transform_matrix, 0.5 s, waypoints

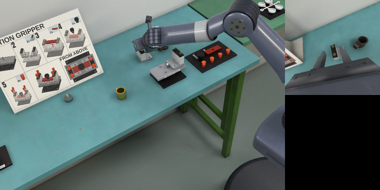R 755 207 102, 72 -19 -67, -25 -97 0, 46. Base. Camera -203 880 1030, 57 -38 -73, -63 -77 -9
matrix: 0.646 -0.251 0.721 0.755 -0.170 -0.968 -0.185 0.207 0.744 -0.003 -0.668 0.102; gripper: 0.046
base: 0.000 0.000 0.000

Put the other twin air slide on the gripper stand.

matrix: 0.646 -0.251 0.721 0.780 -0.170 -0.968 -0.185 0.199 0.744 -0.003 -0.668 0.033
